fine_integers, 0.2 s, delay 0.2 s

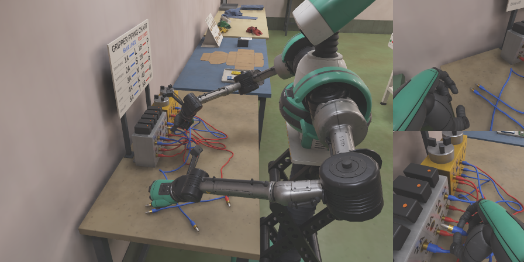R 539 -125 130, 50 17 -85, -4 -97 -22, 2, tips 18 34 106, 18 57 108, 7 46 62, -10 44 55, -22 42 50. L 433 322 180, -1 -49 -87, -100 3 -1, 13, tips 18 -27 106, 17 -67 108, 6 -43 74, -10 -40 66, -22 -39 59. Base. Camera 232 952 818, 16 -84 -53, -98 -18 0
53855,-12503,12978,-28372,1399,-7525,184,1807,3427,10611,1841,5663,10799,660,4559,6187,-1043,4358,5517,-2223,4239,5032,43334,32229,17980,18994,-19604,5097,1311,1758,-2704,10596,1720,-6694,10798,625,-4336,7421,-991,-4024,6577,-2173,-3932,5922,0,0,0

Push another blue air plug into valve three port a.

55799,-12469,10168,-28350,1511,-7664,0,2004,5440,9397,2248,3752,9492,660,4479,6275,-1045,4361,5603,-2134,4159,5118,43316,32230,17997,18986,-19602,5102,1346,1759,-2677,10634,1715,-6707,10805,624,-4340,7410,-995,-4022,6561,-2155,-3934,5926,1,1,1
